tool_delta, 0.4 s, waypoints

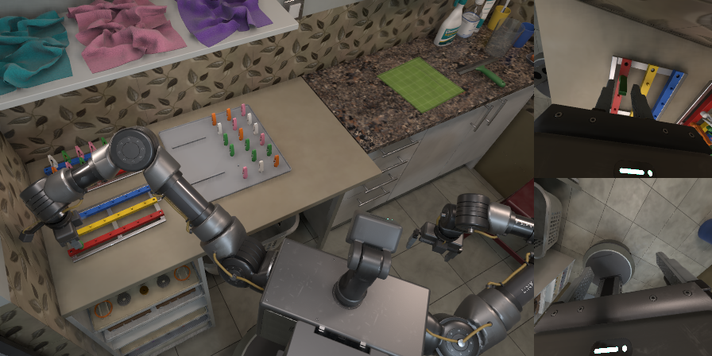R 570 1095 519, 0 100 0, 94 0 -34, 110. L -501 1046 504, 0 100 0, -51 0 86, 30. Base. Camera 1977, 4 81 58, 100 -6 0

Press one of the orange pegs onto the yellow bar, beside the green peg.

R500501500500500500500 L464509462500500505500 B500500500
